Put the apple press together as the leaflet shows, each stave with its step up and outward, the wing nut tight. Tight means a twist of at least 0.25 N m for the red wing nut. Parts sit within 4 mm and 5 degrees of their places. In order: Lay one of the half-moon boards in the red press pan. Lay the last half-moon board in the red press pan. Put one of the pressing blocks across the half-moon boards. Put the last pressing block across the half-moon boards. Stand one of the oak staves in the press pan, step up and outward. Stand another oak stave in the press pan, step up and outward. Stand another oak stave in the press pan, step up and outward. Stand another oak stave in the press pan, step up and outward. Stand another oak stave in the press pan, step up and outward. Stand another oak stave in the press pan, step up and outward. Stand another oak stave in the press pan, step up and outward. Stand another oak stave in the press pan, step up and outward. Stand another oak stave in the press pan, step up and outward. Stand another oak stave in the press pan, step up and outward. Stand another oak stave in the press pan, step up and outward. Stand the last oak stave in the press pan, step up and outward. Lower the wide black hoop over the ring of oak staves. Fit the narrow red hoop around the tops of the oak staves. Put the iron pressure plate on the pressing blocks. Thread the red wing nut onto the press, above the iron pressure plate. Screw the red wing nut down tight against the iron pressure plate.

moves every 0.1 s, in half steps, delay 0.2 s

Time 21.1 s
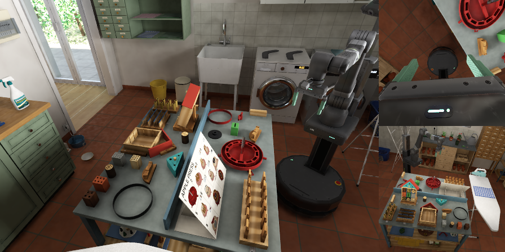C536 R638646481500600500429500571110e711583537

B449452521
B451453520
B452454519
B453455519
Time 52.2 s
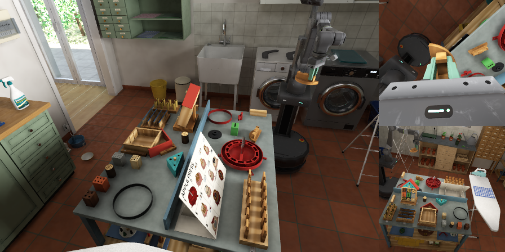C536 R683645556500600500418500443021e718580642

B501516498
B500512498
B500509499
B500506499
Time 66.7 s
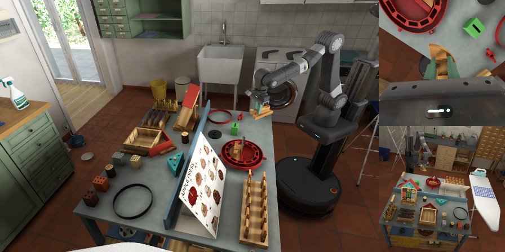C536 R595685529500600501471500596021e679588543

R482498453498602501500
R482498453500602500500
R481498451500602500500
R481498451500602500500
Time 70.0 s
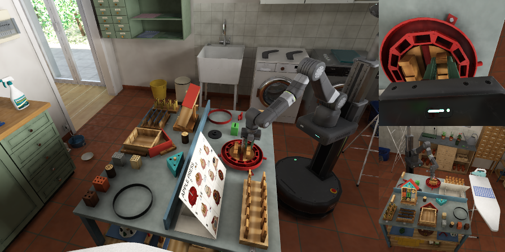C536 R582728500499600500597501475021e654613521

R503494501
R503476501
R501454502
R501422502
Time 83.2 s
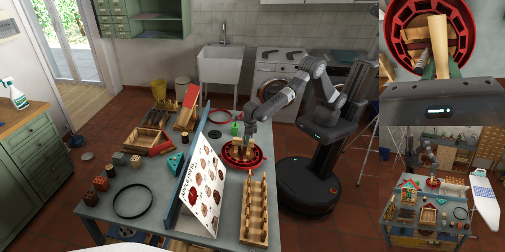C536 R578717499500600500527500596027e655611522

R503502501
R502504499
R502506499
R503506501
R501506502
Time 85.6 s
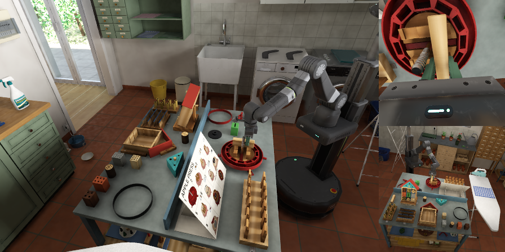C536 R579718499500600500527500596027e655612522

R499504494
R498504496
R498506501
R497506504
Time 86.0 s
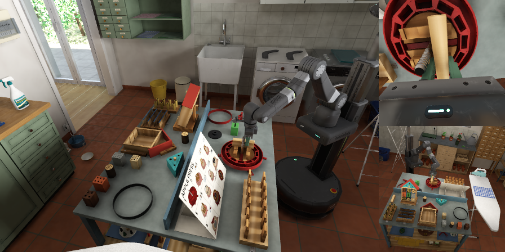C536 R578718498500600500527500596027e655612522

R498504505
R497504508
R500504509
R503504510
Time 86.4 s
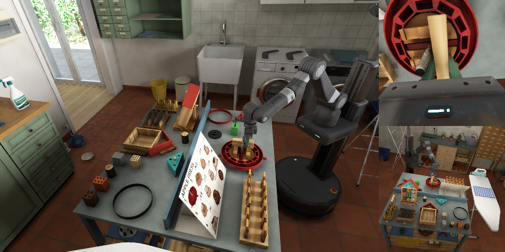C536 R578718499500600500527501596027e654612522

R504504509
R508504507
hold
R507506501
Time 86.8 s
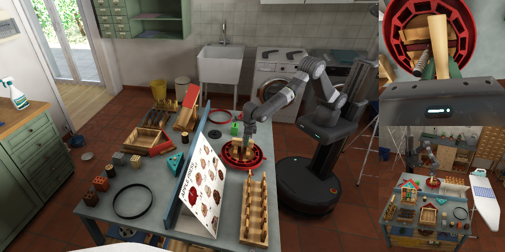C536 R578718500499600499527501596027e655612523

R509506500
R508504498
R507506497
hold
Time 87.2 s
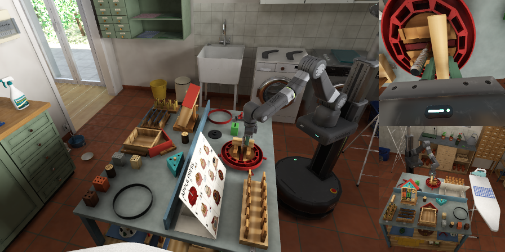C536 R579718500500600500527500596027e655611523

R506504495
R505506493
hold
R500506496
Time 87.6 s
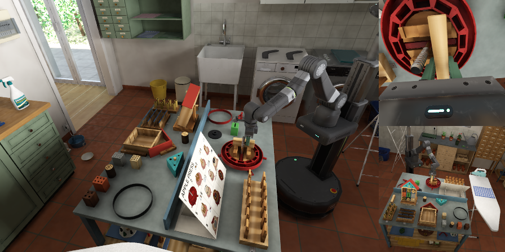C536 R579718499500600500527500596027e655611522

R500504496
R500504496
R500506496
hold
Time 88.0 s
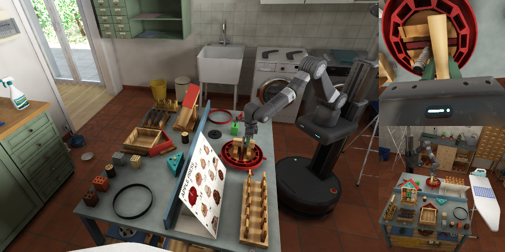C536 R579718498500600500527500596027e655612522

R499504498
R497504499
R496504500
hold
R496504500
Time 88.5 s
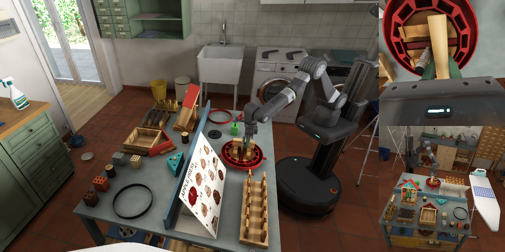C536 R579718498500600500527500596027e655612521

R494504501
hold
R496504502
hold
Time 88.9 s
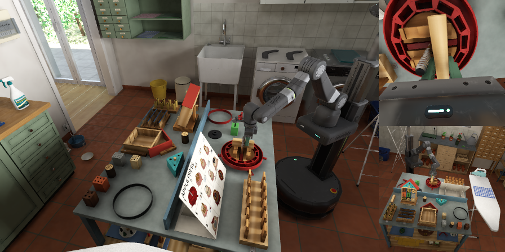C536 R578718498500600500527500596027e654613522

R499504503
R500504504
hold
R501504506
R502504508
R503504510
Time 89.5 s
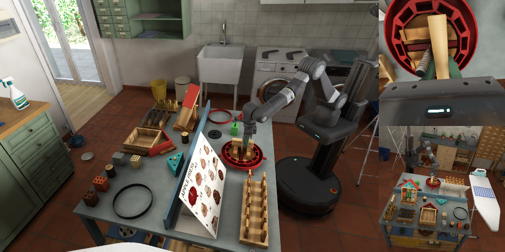C536 R577718499500600499527501596027e654612522

R504504509
R506504508
R507504505
hold
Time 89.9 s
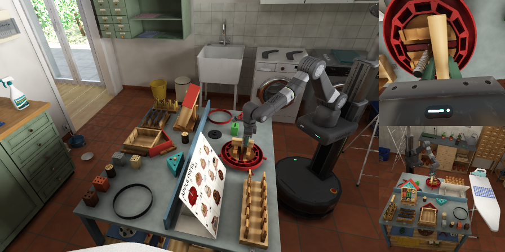C536 R577718500499600499527501596027e654612523

R507506501
R509504500
R509506500
R508506498
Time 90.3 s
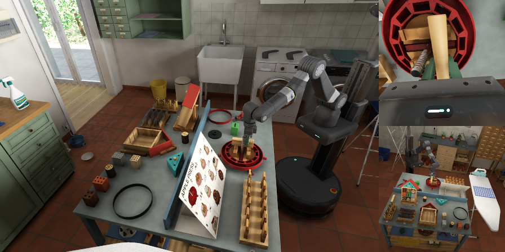C536 R578718500499600499527501596027e655611523

R508506498
R507504497
R505506497
R503506496
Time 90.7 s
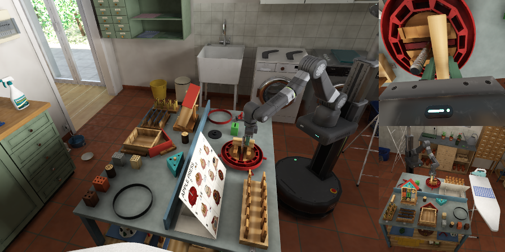C536 R579718500500600500527500596027e655611522

R503506496
hold
R502504495
R501506493
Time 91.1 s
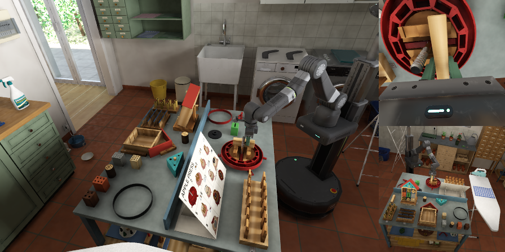C536 R579718499500600500527500596027e655611522

hold
R500504496
hold
R499506498
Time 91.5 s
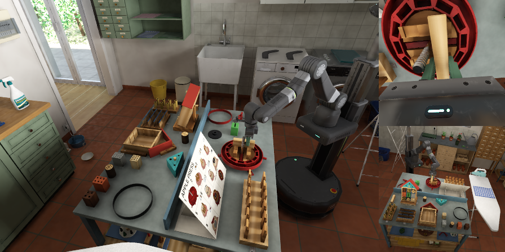C536 R579718499500600500527500596027e655612522

hold
R497504499
R496504502
R496504500
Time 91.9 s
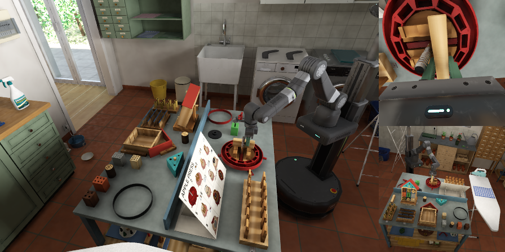C536 R579718498500600500527500596027e655612521

R494504501
R495504503
hold
R499504503
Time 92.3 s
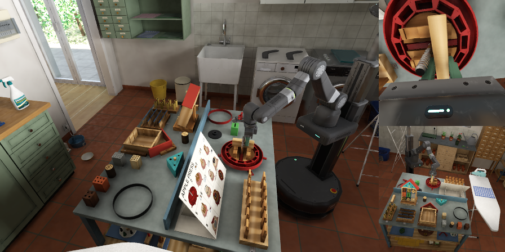C536 R578718498500600500527500596027e654612522

R500504504
R501504506
R502504508
R504504509
R508504507
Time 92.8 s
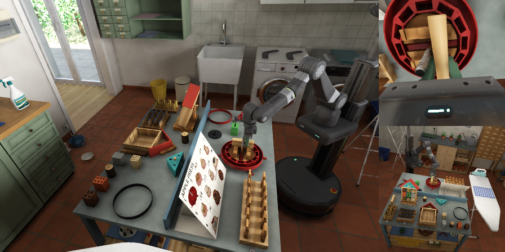C536 R578718499500600499527501596027e654612522

R508504503
hold
R506504499500504500500
R505504497
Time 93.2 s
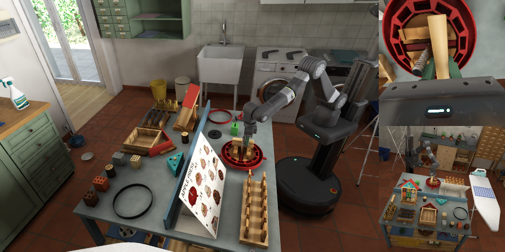C536 R578718499499600499527501596027e655612522

R505506497500498500500
R503504496500494500500
R503506496500494500500
R504506498500500500500
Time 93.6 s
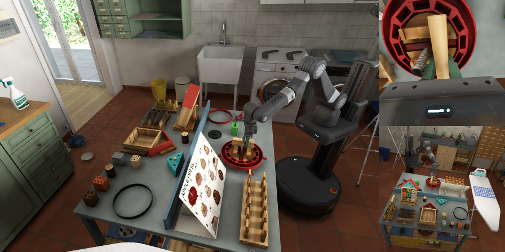C536 R578718499500600500527500596027e655612522

R502504499498506501500
R501504497498506501500
R501504497500502500500
R500506500500494500500
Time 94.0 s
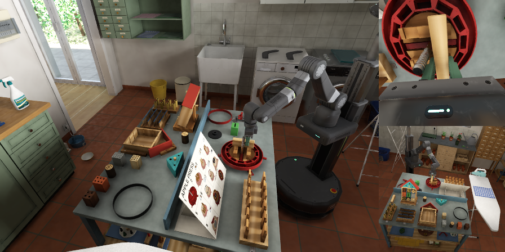C536 R578718499500600499528501596027e655612522

hold
R501504502
R501504502500504500500
R500504504500506500500
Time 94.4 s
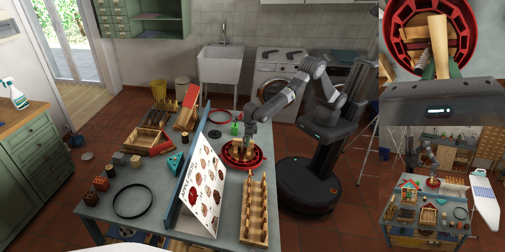C536 R578718499500600500526500597027e655612522

hold
R503504505500496500500
R503504505500492500500
R503504505500496500500
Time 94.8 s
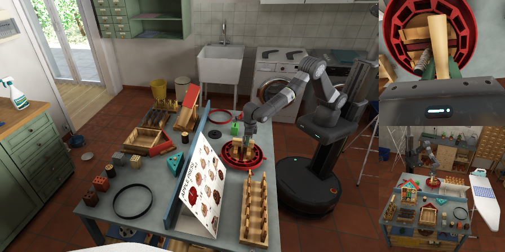C536 R578718499500600500528501596027e655612522

R504504503500504500500
R505504502500508500500
hold
R504506500500498500500
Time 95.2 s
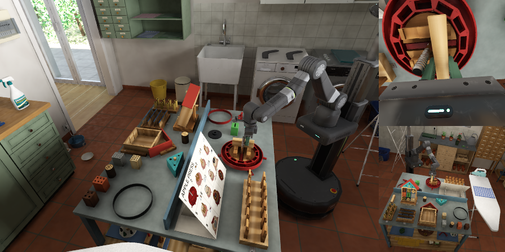C536 R578718499500600499527501596027e655612522

R503506496500494500500
R505504496
R503504496500500500500
R501506497500506500500
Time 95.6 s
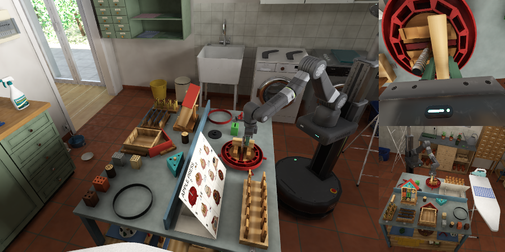C536 R578718499500600500526500597027e655612522

R500506496
R499504498498500501500
R498504501498494501500
R497504504500494500500
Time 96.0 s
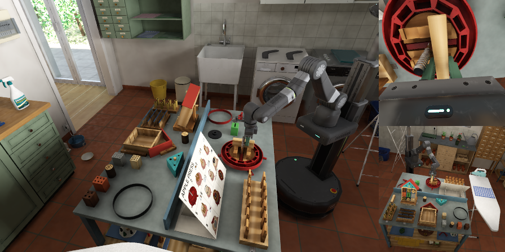C536 R578718498500600500528500596027e655612522

R500504504500500500500
R501504506500506500500
R502504508500506500500
R504504509500500500500
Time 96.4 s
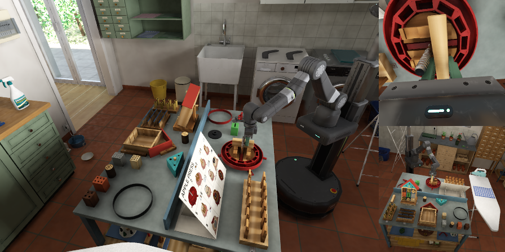C536 R578718499500600499526501596027e654612522

R505504506500496500500
R507504505500494500500
R506504504
R506506499500504500500
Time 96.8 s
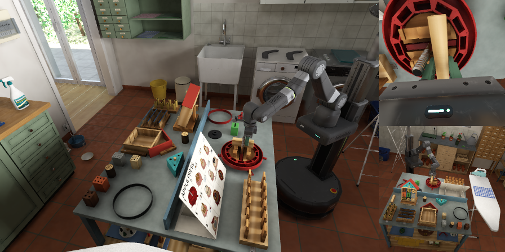C536 R578718499499600499526501597027e655611523

R506506499500508500500
R505504497
R505504496500496500500
R504506494500492500500
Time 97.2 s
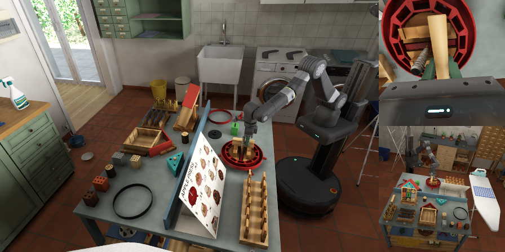C536 R579718500499600499528501596027e655611522

R504506494
R501504493500504500500
R500504496500508500500
R499504498
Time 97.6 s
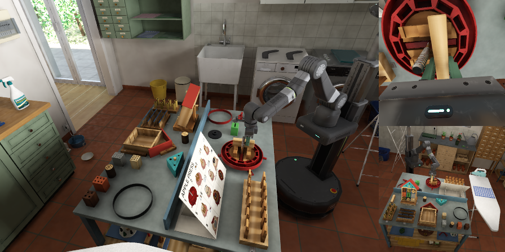C536 R579718499500600500526500597027e655612522

R497504499498498501500
R498504501498494501500
R497506504500494500500
R495504504500498500500
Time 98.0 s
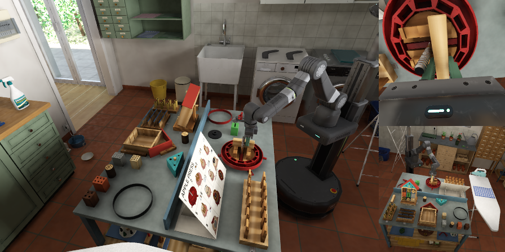C536 R578718498500600500527500596027e655612522

hold
R497504504
R500504504500504500500
R500504504500506500500
